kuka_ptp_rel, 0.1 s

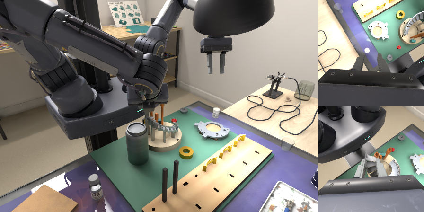R joints 6 41 33 101 -2 73 -115, 330 -19 151, -56 36 -74, 54 84 1, 27. L joints -68 -34 -64 122 -43 59 -17, 359 301 199, 35 -24 -91, -57 -82 0, 35. Torso joints 445. Base. Camera 795 -361 488, -66 56 -51, 65 76 0

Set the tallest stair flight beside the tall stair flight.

R: PTP_REL {A1 -0.01, A2 0.18, A3 -0.07, A4 0.09, A5 -0.09, A6 -0.24, A7 -0.03}
R: GRIP(25.2)
